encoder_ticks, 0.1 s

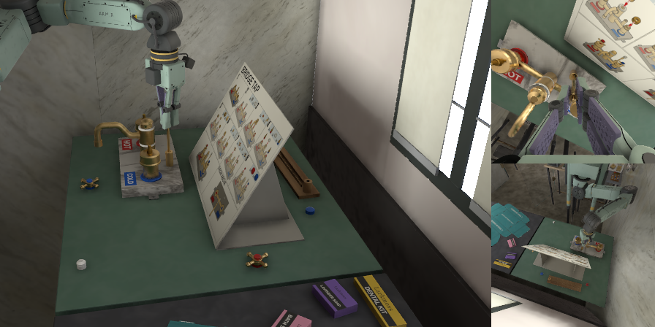R joints -79 106 82 114 -107 -91 110, 634 148 911, 0 1 -100, 55 -83 -1, 9. Torso joints 619. Base. Camera 503 -1125 1456, 22 86 -46, 97 -24 2
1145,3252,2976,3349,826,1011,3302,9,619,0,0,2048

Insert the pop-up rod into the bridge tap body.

1144,3248,2977,3350,826,1012,3303,6,619,0,0,2048
